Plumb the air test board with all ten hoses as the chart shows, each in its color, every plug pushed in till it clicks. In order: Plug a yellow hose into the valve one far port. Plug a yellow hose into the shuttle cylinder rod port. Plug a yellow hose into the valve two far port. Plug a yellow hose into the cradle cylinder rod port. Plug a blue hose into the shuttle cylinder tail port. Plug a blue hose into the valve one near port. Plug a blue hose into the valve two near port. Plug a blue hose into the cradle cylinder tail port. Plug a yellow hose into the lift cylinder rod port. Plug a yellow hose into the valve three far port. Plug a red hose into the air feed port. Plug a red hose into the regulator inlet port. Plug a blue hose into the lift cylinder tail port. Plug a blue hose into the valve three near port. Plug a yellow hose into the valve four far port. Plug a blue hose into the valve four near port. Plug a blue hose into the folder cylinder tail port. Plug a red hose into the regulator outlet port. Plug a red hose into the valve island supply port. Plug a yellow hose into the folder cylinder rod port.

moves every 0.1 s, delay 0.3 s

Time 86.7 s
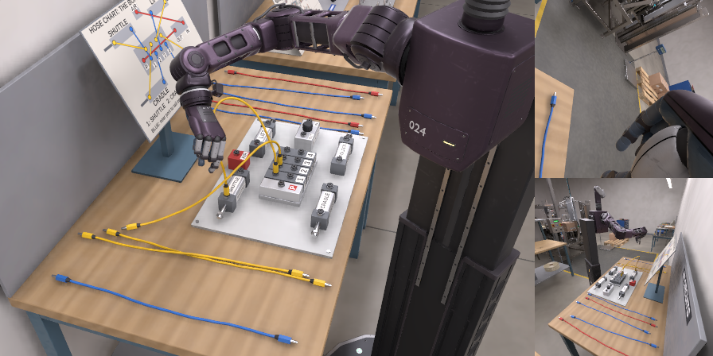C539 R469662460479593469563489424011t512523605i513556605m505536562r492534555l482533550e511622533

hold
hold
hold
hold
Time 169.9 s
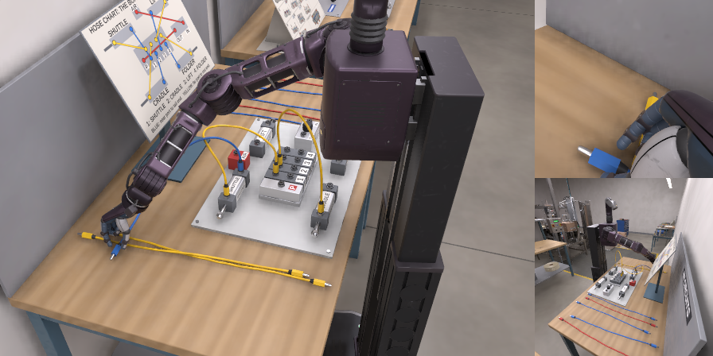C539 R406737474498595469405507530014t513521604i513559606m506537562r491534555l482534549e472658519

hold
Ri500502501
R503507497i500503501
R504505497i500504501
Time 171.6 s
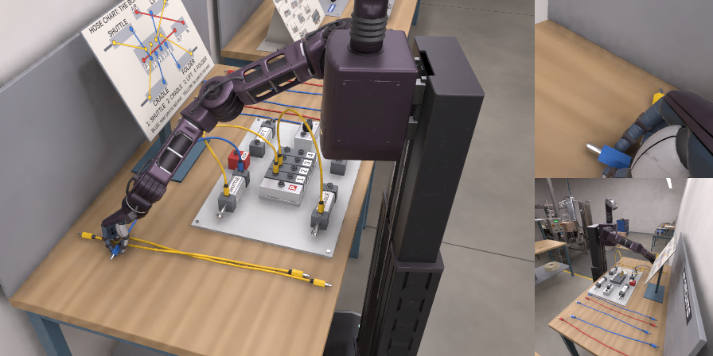C539 R406738474497595469405507531006t513526605i513553606m506537562r491534555l482533550e473658518

Rt503528487i505472485m500500497
Rt503528486i504474486r500500497l501500498
Rt504519493i500483492m500500497l501500498
Rt506513495i500488495m500500497r500500498
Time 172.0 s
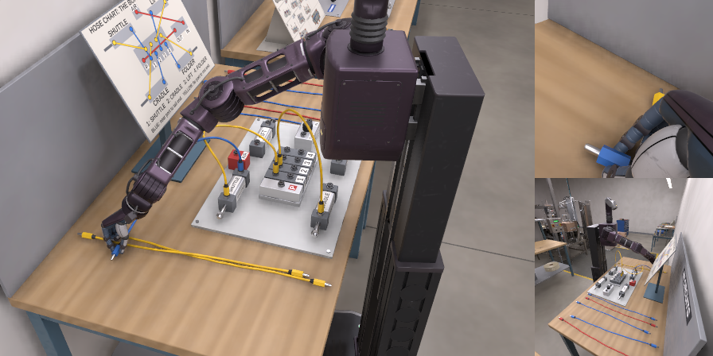C539 R406738474497595469405507531003t512528604i516549605m506537561r491534554l482533549e473659517

Rr500500498l500500498
Rm500500497r500500498l500500498
Rr500500498
hold
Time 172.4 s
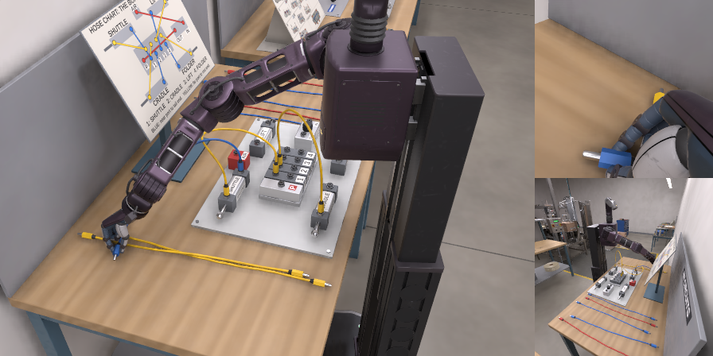C539 R406738473497595469405507531002t511528604i514549605m506537557r491534552l483533547e473658517

Rm500500498r500501498l500501498
hold
R501499499
Rt501514495m500501498r500501498l500501499
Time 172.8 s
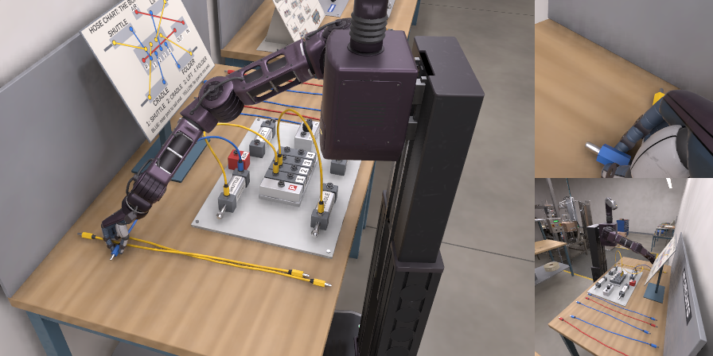C539 R406738474497595469405507531003t514528604i513549605m506537555r492534550l482533545e473658518

hold
hold
R501497499
R501492499
R501484500
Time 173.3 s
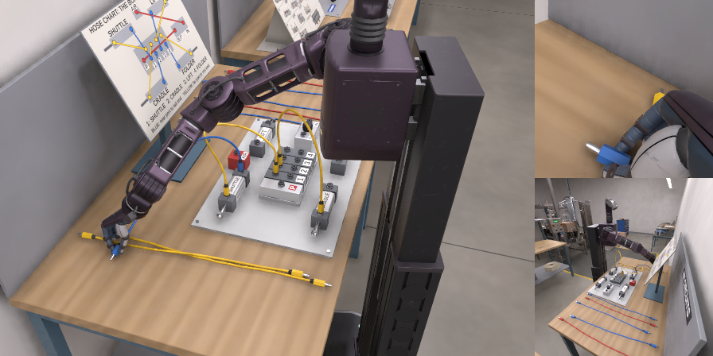C539 R406738473497595469405507531003t514528604i513549605m506538552r492535547l482534543e473658517

R501475500
R501476500
R501486499
hold
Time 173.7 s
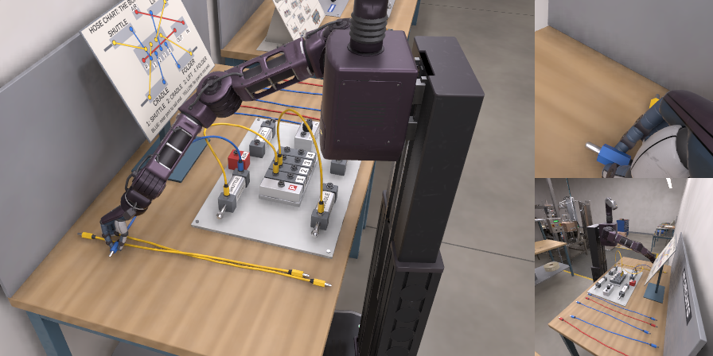C539 R406732473497595469405507531003t514528604i513549605m506538552r492535547l482535543e471654521

R501499499
hold
hold
R501485499
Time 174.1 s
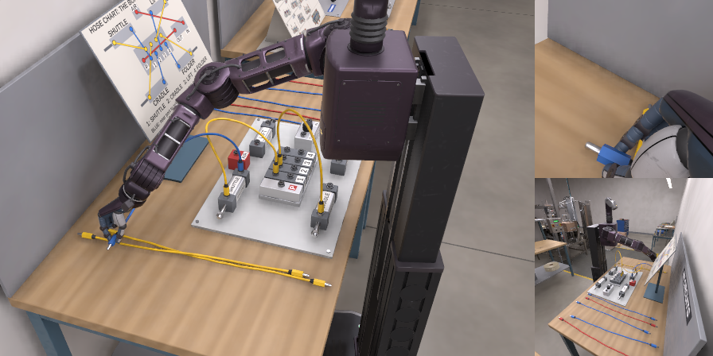C539 R406729473497595469405507531003t514528604i513549605m506538552r492535547l482535543e470652523

R501470499
R501461499
R501460500t501515495i502486495r500501500l500501500e494472513
R501461499t501519493i503483493e496472512
R501464499t502522491i504480491e496474508
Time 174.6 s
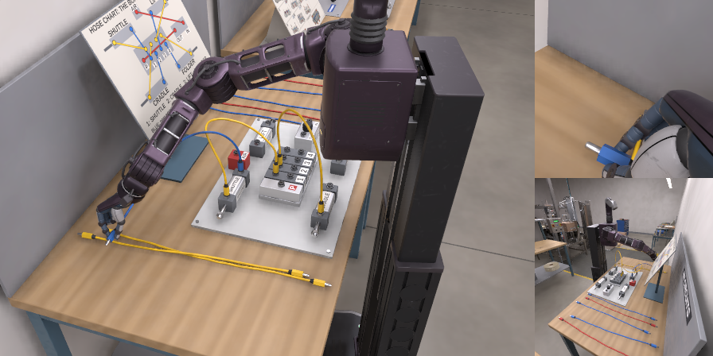C539 R406722473497595469405507531003t514528604i513549605m506538552r492535547l482535543e469646527

R501477499t501514495i502487495r500501499e498484505
R501490499t502513496e500494503
hold
hold
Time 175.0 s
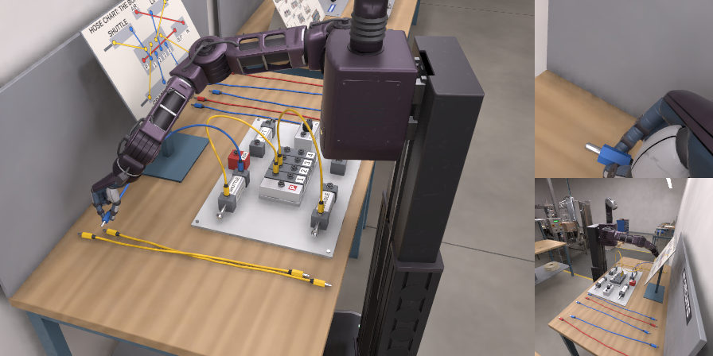C539 R406707473497595469405507531003t513529604i513549605m506538552r492536547l482535543e467636531

hold
R501499499
R501494499e500494500
R501487499e500487500
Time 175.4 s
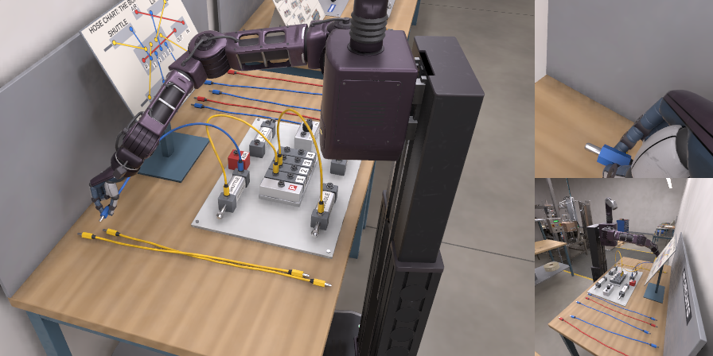C539 R406706473497595469405507531003t513528604i513549605m506538552r492537547l482535543e467636531

R501479499e500480500
R501474500e500476501
R501472499e500474501
R501475499e500477501
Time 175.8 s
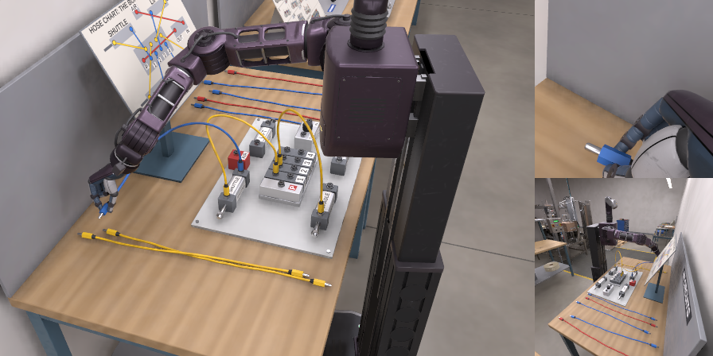C539 R406701474497595469405507531003t513528604i513549605m506538552r492537547l482535543e467632531

R501479499e500480500
R501480499e500481500
R501480499e500481500
R502480499e500481500
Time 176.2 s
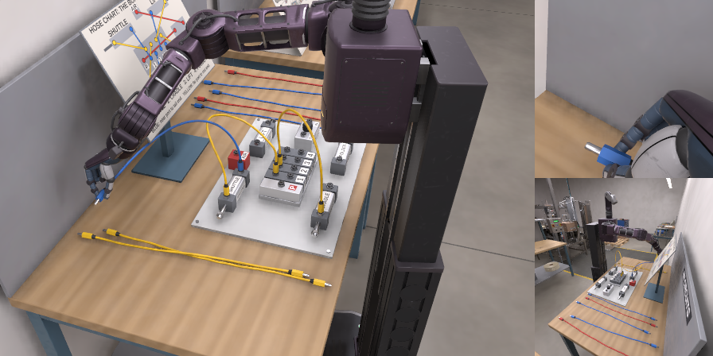C539 R406691474497595469405507531003t513528604i513549605m506538552r492537547l482535543e467622531

R501479499e500479499
R501479499e500478499
R501482499e500481499
R501489499e500488498
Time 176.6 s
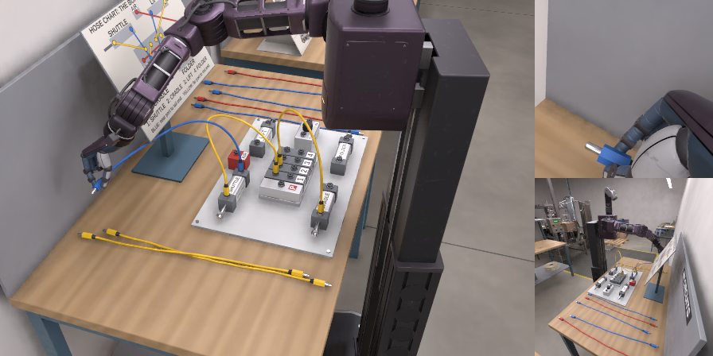C539 R406683474497595469405507531003t513528604i513549605m506538552r492537547l482535543e467614531

R501496499
hold
hold
hold
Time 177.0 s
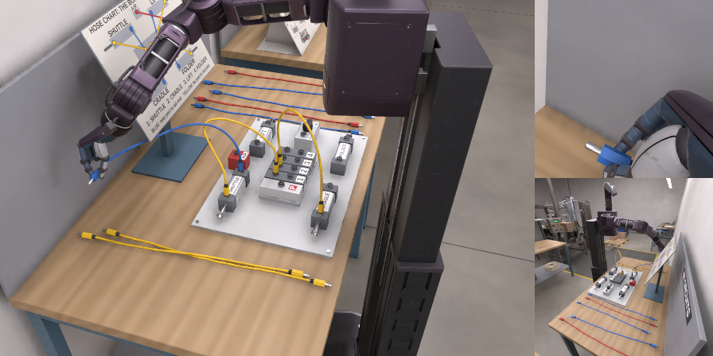C539 R406678474497595469405507531003t513528604i513549605m506538552r492537547l482535543e467609531

hold
hold
B497498501
B492493504
B485486507
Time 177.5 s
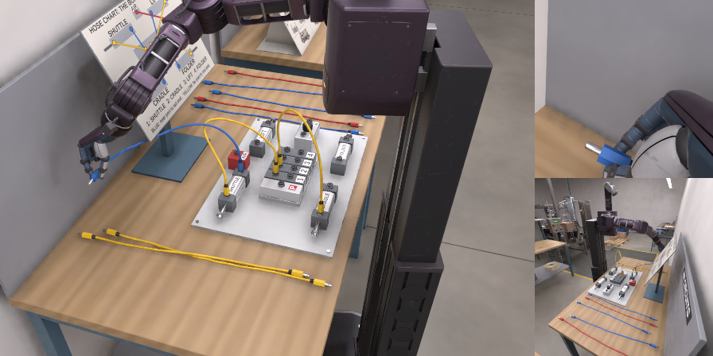C539 R406678474497595469405507531003t513528604i513549605m506538552r492537547l482535543e467609531

B479480509
B472475512
B467470515
B461464517
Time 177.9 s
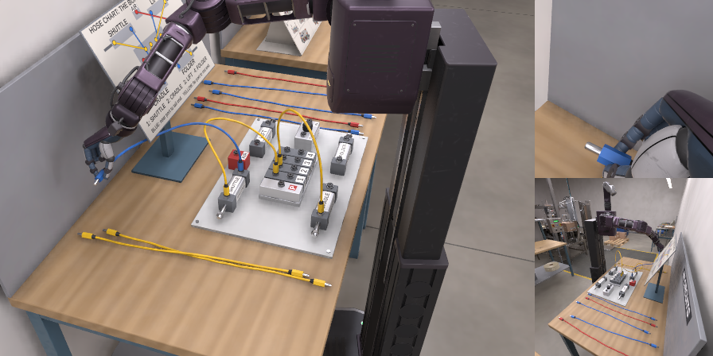C539 R412679475498595470405507529003t513528604i513549605m506538552r492537547l482535543e472609534

B457460519
Rt503514495i502488496 B454457521
B452454522
B450453523
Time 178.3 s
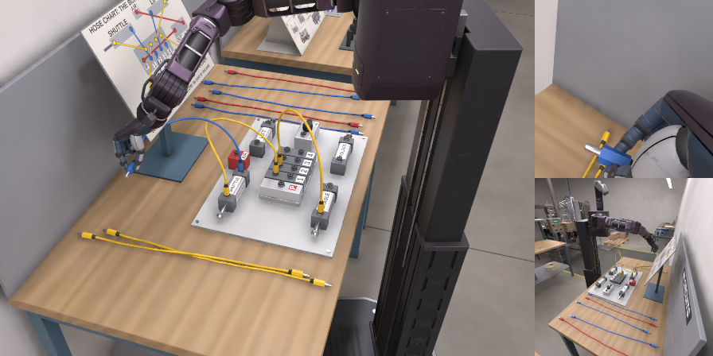C539 R429678482499595469403507524003t512528604i513549605m506538552r492537547l482535543e486609544

B448452524
Ri502486495 B448452523
Rt505516494i503483493 B449452523
Rt506519492i504480491 B450453523
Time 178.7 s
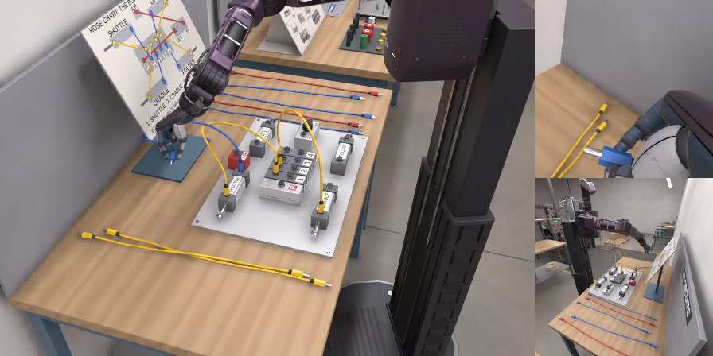C539 R451678493501595469402507518003t511529604i513550606m506538552r492537547l482535543e504609557

Rt507522490i505477489 B452456522
Rt505516494i503484493 B456459520
Rt503513495i502487495 B460463518
B465467515
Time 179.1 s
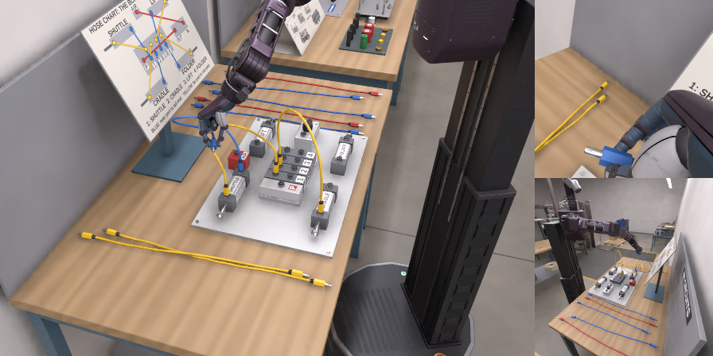C539 R473678505503595469401507511002t513529604i513550605m506538552r492537547l482535543e521609573

Rt501513495 B470472513
B476478511
B482484508
B489490505
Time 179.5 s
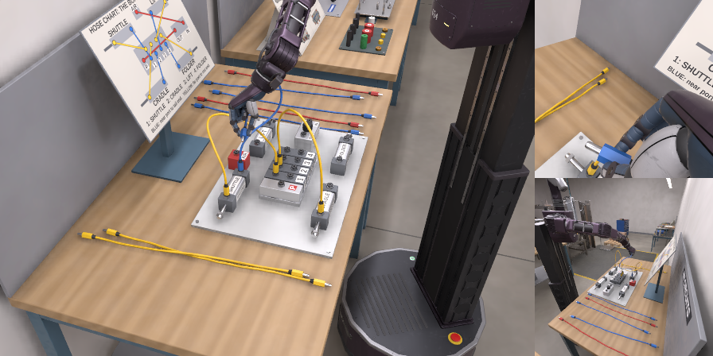C539 R488678515505595469400507506003t515529604i513550605m506538552r492537547l482535543e533609584

hold
hold
hold
Rt499513495 B500500500
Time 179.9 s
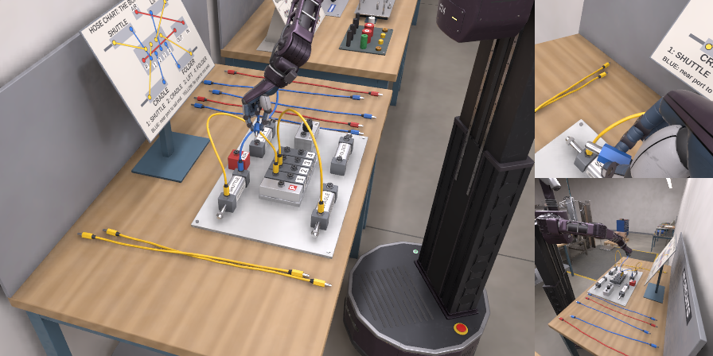C539 R493678518505595469400507505003t515529604i513550605m506538552r492537547l482535543e537609588

hold
hold
hold
R501498499
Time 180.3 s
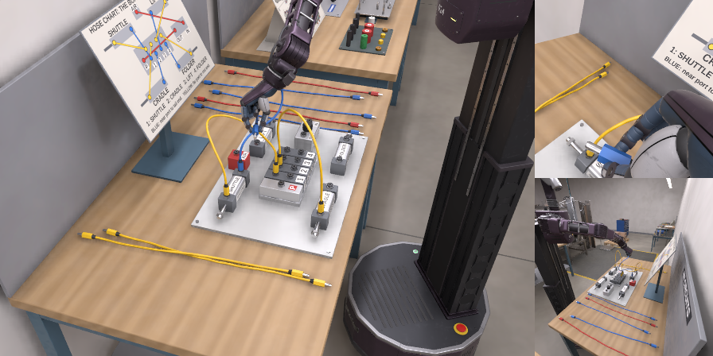C539 R493678517505595470400507505003t514529604i513550605m506538552r492537547l482535543e536609589

R500489501501498501500
R499477504501495502500
R500469507503488504500
R502467508504481506500
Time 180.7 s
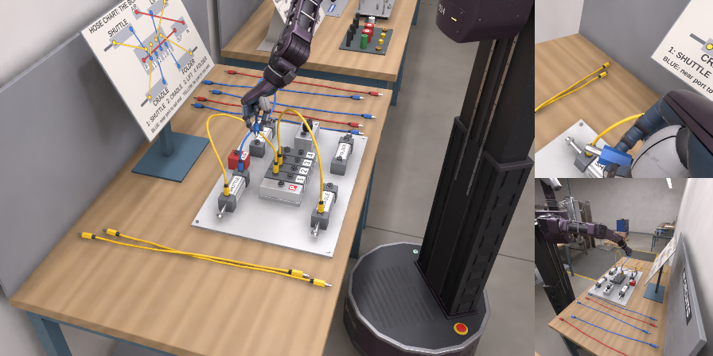C539 R493677518505595470400507504003t513528604i513550605m506538552r492537547l482535543e536608589

R507469507506474508500
R512471504507471509500e500472519
R519478500508470509500e501473513
R525483497508469509500t502515495i503485495
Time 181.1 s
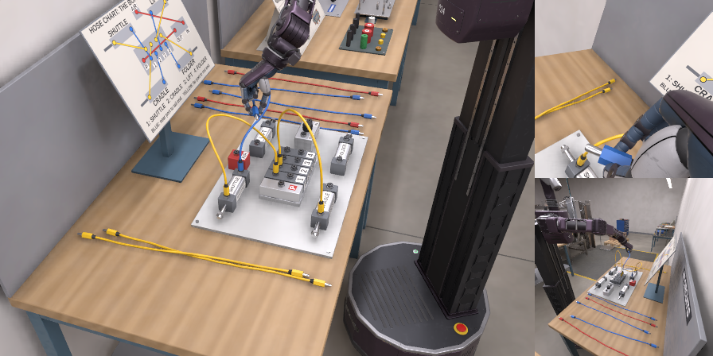C539 R493664521504597477402499480003t513528604i513550605m506538552r492537547l482535543e535599597

R528488496508469509500t501513495i502487495
R530492496507470509500t502516494i503484493
R531495498507470509500t502514495i502485494
R531498499507469509500i502487495e503483503
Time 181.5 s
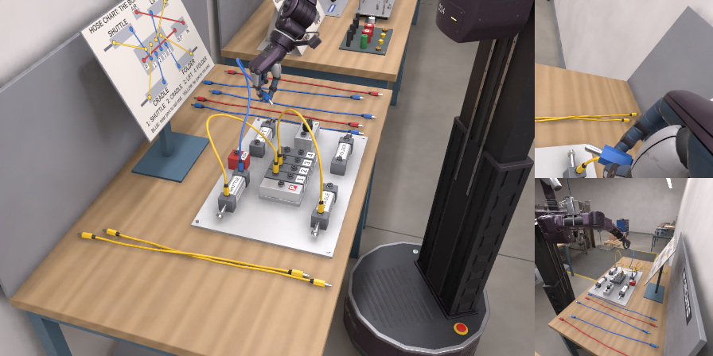C539 R501657521498599488420492440003t513529604i514550605m506538552r492537547l482535543e536590601

R530502502508469510500t502517494i503484494e503484502
R528507505508471511500t502520492i504481492e502490502
R524517508507474515500t501518493i503483493e499506507
R521527510506477520500t501514495i503485494
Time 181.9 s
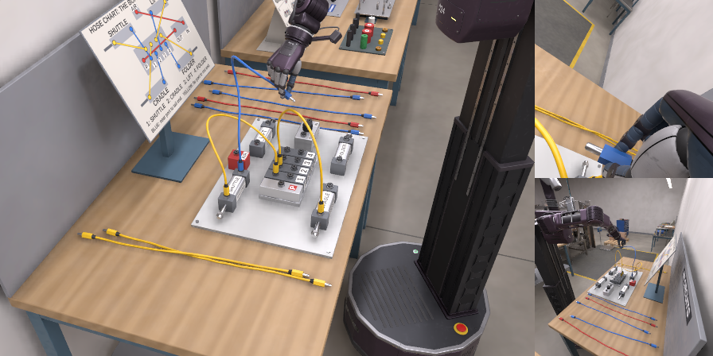C539 R513656521488599496454490412003t514529604i513550605m506538552r492537547l482535543e537584603

R516541510505484525500t501513496i503487495
R512552509503490527500
R506559507500496525500t501515495i502485494
R501562505498499522500t502518493i502482493e511573504
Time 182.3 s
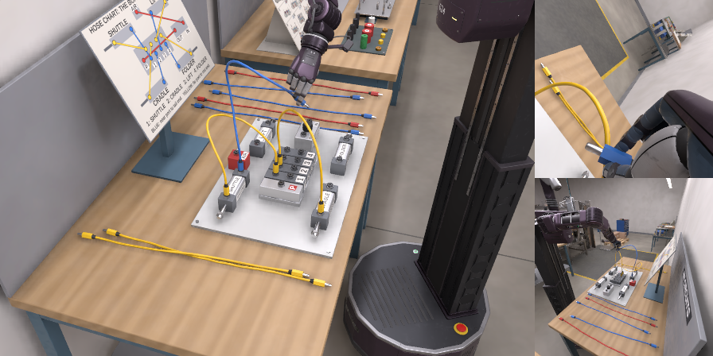C539 R520667525463593497486492401003t513529604i514550605m506538552r492537547l482535543e536593607

R495563505498500519500t502521491i502479491e516566499
R491561504499500516500t503524489i502477489e519558497
R488554504499500511500t505527487i500474486e519547495
R487545504499500507500t509528485i503472483e517537495
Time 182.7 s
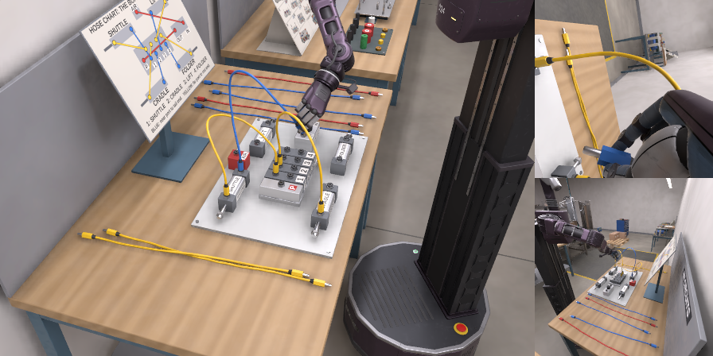C539 R520691528436577495493488401002t512529604i518549606m506538552r492537547l482535543e539622609

R488533503499500505500i504472484e513526494
R490524502
R494513501t509529485
Rt508522490i504479490
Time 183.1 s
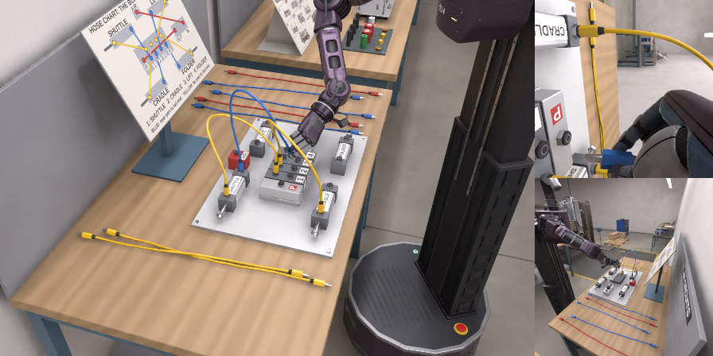C539 R514709530427569494495486401002t510529603i514549605m506538552r492537547l482535543e546638607

Rt506514495i501487495l500500499
Rt505513496i502489496
Rt502514495
Rt500514495i502488495
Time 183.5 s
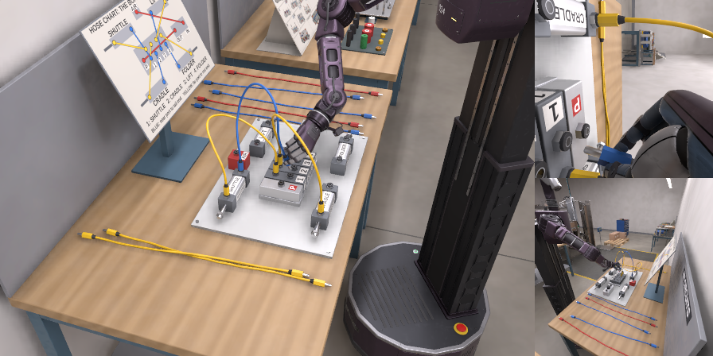C539 R513713530427568494495486401002t515529604i513549605m506538552r492537547l481536543e547640606

hold
R500499499
hold
hold
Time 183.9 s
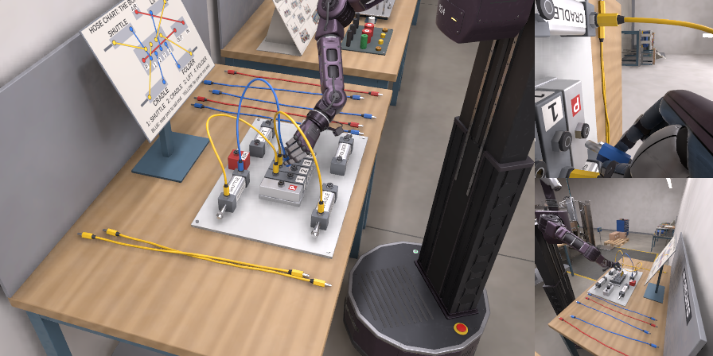C539 R513713530427568494495486401003t516529604i513550605m506538552r492537546l481535542e547640606

Rt500512496l501500501
hold
hold
hold
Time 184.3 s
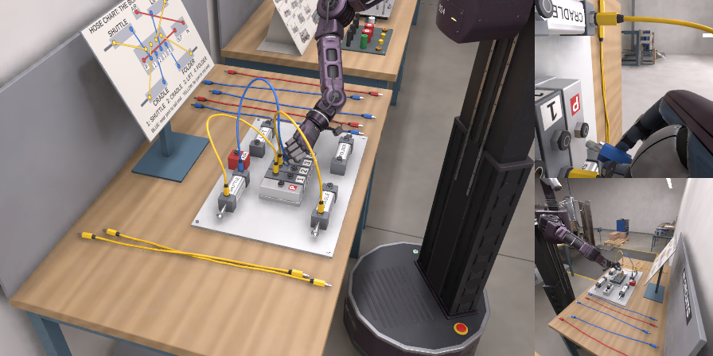C539 R512713530427568494495486401003t515529604i513550605m506538552r492537546l481535542e547640606

hold
hold
R501506499505500500500
R502511498508500500500
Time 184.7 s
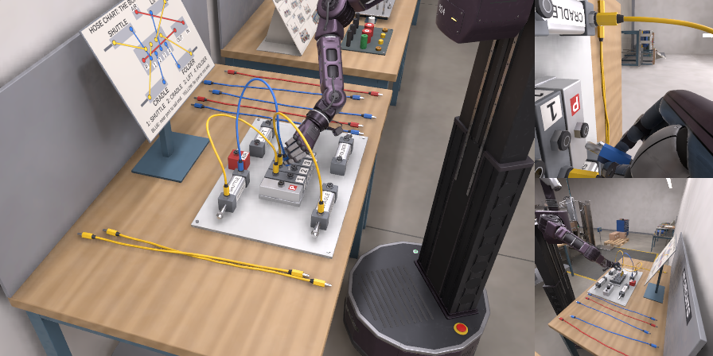C539 R512713530427568494495486401003t515529604i513550605m506538552r492537547l482535543e547640606

R502509498507500500500
Rt500513495
hold
Ri502487495
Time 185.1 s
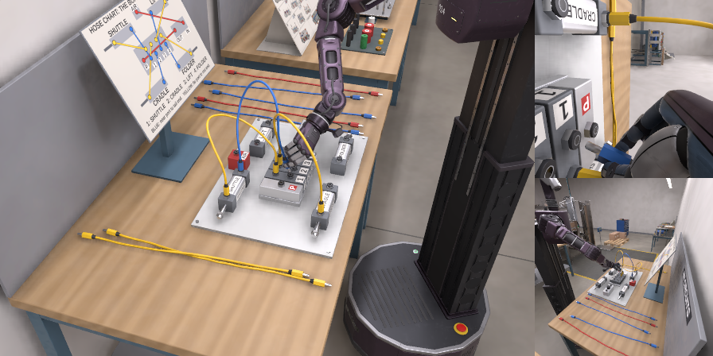C539 R513716530427568499495494400003t515528604i513550605m506538552r492537547l482535543e547640603

hold
hold
hold
hold
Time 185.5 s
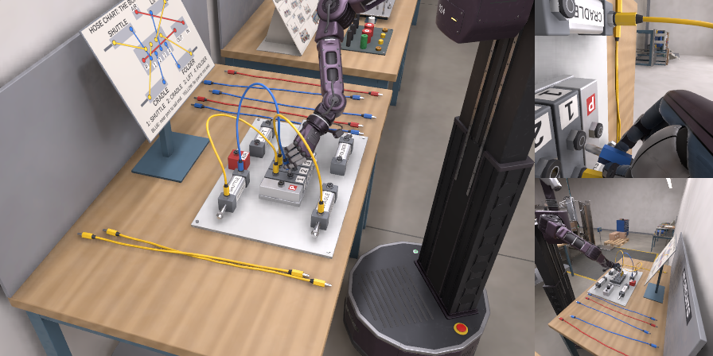C539 R513716530427568500495494400003t514529604i513550605m506538552r492537547l482535543e547640603

hold
hold
R502501498
R502502497
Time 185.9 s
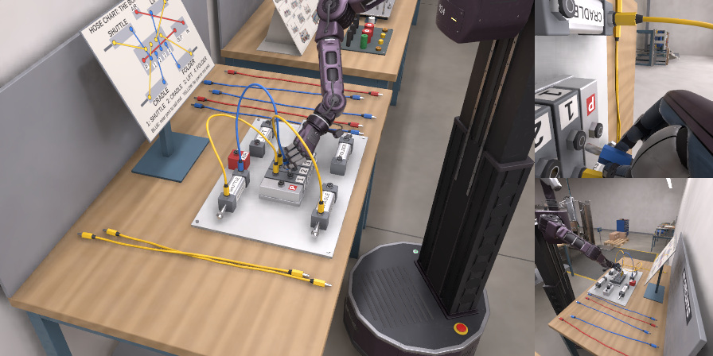C539 R513716530427569500495494400003t514529604i513550605m506538552r492537547l482535543e547640603

R502502497
R502503498
R503504499
R503504499
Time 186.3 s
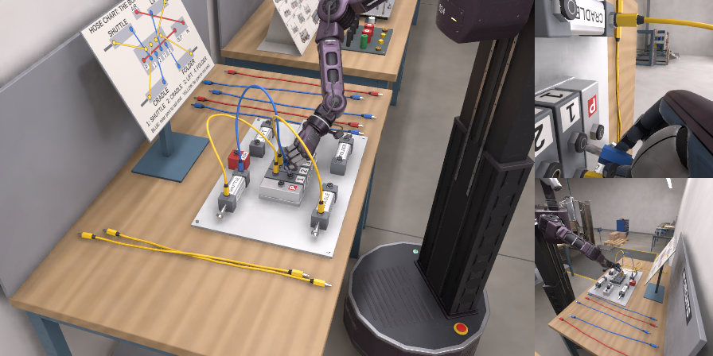C539 R513717529427569500495494400003t513529604i513550605m506538552r492537547l482535543e547641602

R502503499
hold
R503501499t501516495i503483494
R505501499500500500500t502519493i504480492
